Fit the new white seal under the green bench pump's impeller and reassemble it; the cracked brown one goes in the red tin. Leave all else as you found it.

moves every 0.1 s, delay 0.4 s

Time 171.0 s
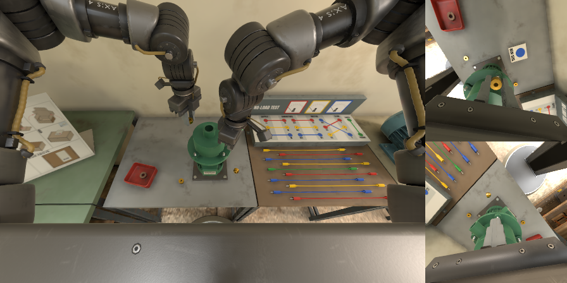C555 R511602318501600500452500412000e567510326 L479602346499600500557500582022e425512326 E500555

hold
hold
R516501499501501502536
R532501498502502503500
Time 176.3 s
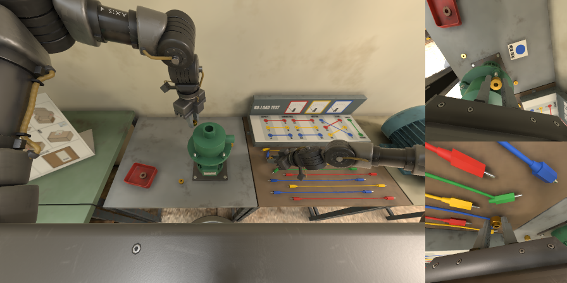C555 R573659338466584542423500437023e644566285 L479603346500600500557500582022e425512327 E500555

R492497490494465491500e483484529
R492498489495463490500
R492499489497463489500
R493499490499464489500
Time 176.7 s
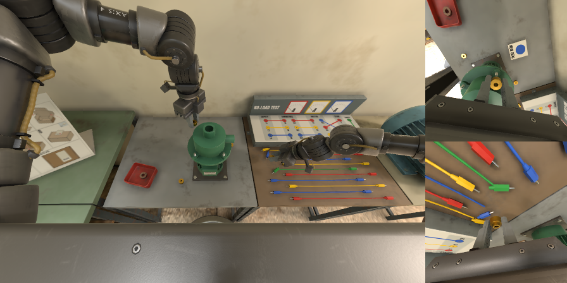C555 R570652336462588528444501417023e644561288 L479603346500600500557500582022e425512327 E500555

R494498491500464489500
R494498492501464489500e470487531
R494499493503464489500e470487528 Le500501500
R495498493504464490500e472490524
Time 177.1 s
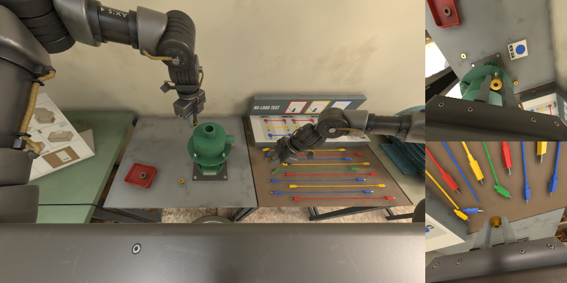C555 R567652331469595500502501400023e633554303 L479603346500600500557500582022e425512327 E500555

R494498493506465491500e474492521
R494500494507465492500e475491518
R494499496509465493500e476494516
R493499496510465493500e479497513
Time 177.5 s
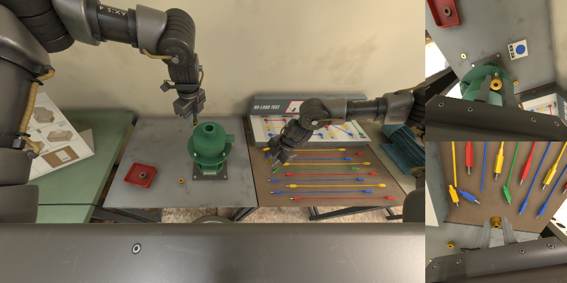C555 R565651328485599492548500412023e624550312 L479602346500600500557500582022e425512326 E500555

R492500496511465494500e483499510 Le500500500
R492500496511465496500e490504505
R491500497512464498500e502516498
R490501497512465500500
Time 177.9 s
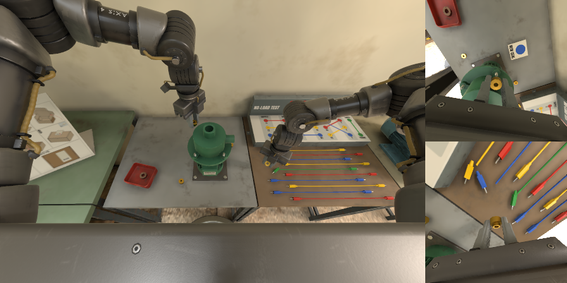C555 R562651326500600500586500449023e613547320 L479603346500600500557500582022e425513327 E500555

R490501497512465501500
R489501496513465503500
R487501495512465505500
R488501495511466506500
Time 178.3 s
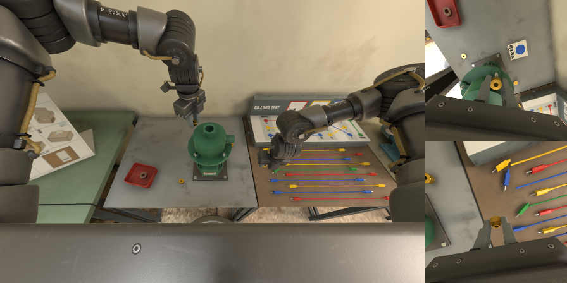C555 R558651324500598518600500500023e609549322 L480603346500600500557500582022e425513327 E500555

R488501495510467508500
R488501495510468510500e543521452
R488501494509467511500
R487500493508466512500
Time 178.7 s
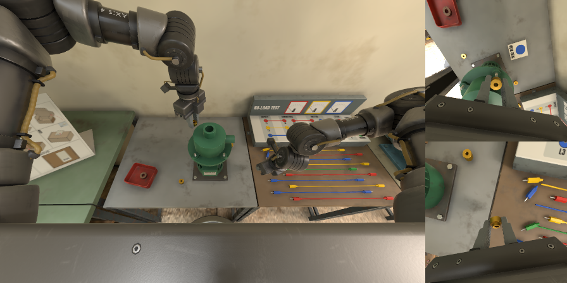C555 R553652323483594531586499550023e619558315 L480603346500600500557500582022e425513327 E500555

R486500492506465514500
R487501491504465515500
R487501489502465515500
R488501489501465515500e490501513
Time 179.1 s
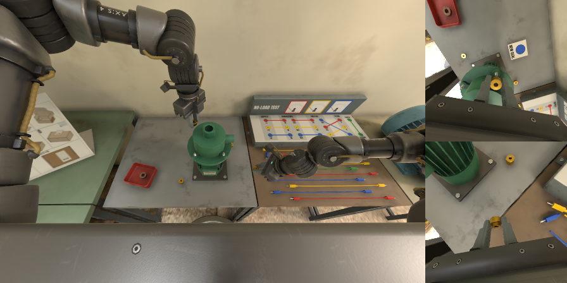C555 R547652320452584526547499588023e638567294 L479603346500600500557500582022e425512327 E500555

R489502488499465514500e482502523
R491504487497465514500e474504531
R494510490497474510500
R497516495498486505500
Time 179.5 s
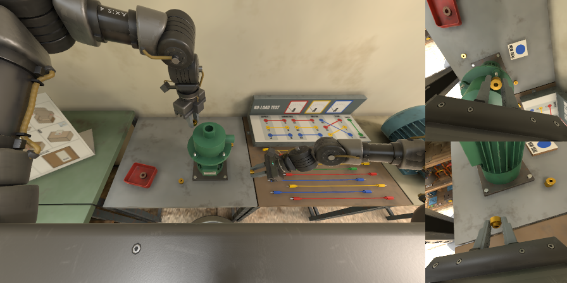C555 R542653315429570497496500600023e638569293 L479603346500600500557500582022e425513327 E500555

R498514497499494502500
R499507498
hold
hold
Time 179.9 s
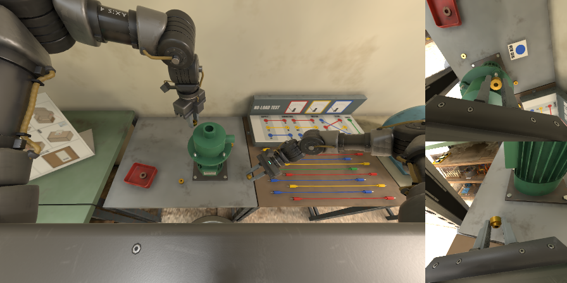C555 R539656311426559468461500592023e630571302 L480603346500600500557500582022e425512326 E500555

R500503500
R500507500
R500508500
R500507500
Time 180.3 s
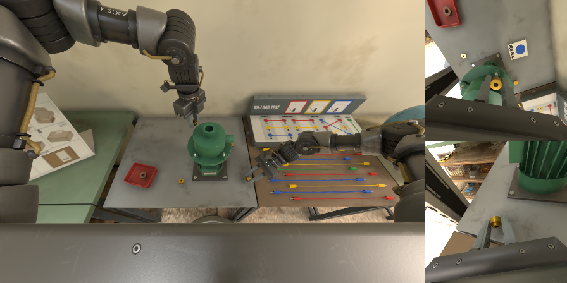C555 R539659311426558466458500591023e627573305 L479603346500600500557500582022e425512327 E500555

R500505500
hold
hold
hold
